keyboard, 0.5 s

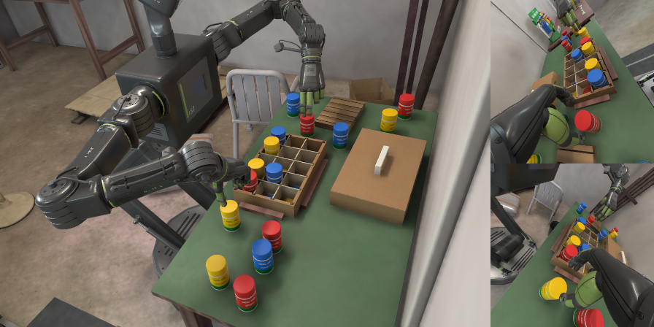R -111 704 721, 0 100 0, 48 0 88, 55, tips 15 11 125, 24 82 125, 6 82 125, -10 40 66, -21 39 59. L 127 707 1092, 2 100 -2, 14 2 99, 62, tips 15 -8 124, 24 -85 125, 6 -85 125, -10 -41 66, -22 -39 59. Base. Camera 821, -7 65 76, 99 10 0

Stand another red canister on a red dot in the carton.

R> x1 L> d1 f7 i1 q1 j1
